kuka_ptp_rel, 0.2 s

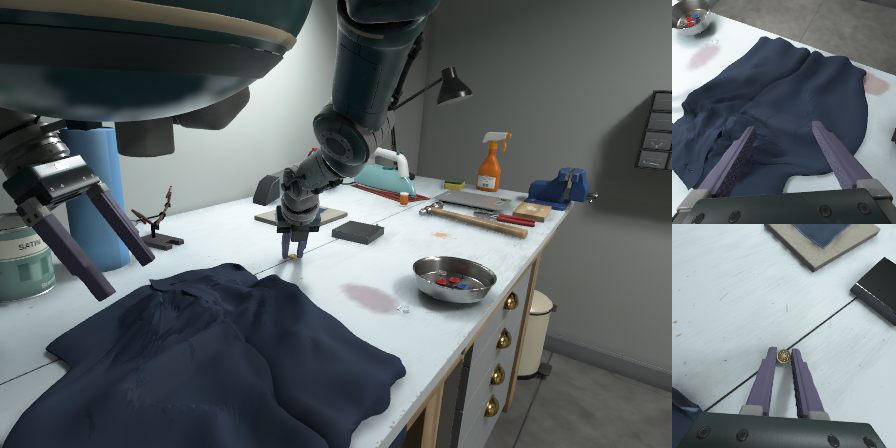R joints 44 10 -52 32 -153 31 25, 521 -170 18, 59 3 -81, 6 -100 0, 20. L joints -9 25 -22 139 53 -101 125, 153 49 145, -11 -54 -83, -97 23 -1, 80. Torso joints 752. Camera -331 -106 352, 94 -17 -30, -17 -99 4

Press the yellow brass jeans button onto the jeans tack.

R: GRIP(0.0)
